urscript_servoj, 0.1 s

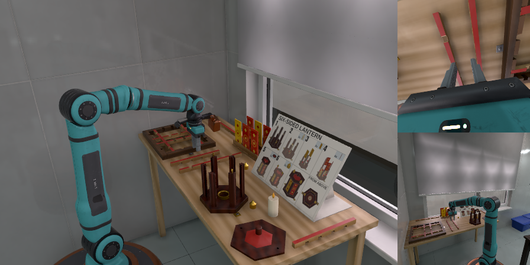R joints -10 -2 111 0 71 18, 612 96 94, 0 1 -100, 15 99 1, 33. Base. Camera -173 -1218 833, 48 78 -40, 84 -54 -6
servoj([-0.1700, -0.0355, 1.9379, 0.0068, 1.2389, 0.3178])
rq_move(179)
set_base([0.000, 0.000, 0.0000])

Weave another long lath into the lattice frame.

servoj([-0.1087, -0.0555, 1.9548, -0.0007, 1.2429, 0.2580])
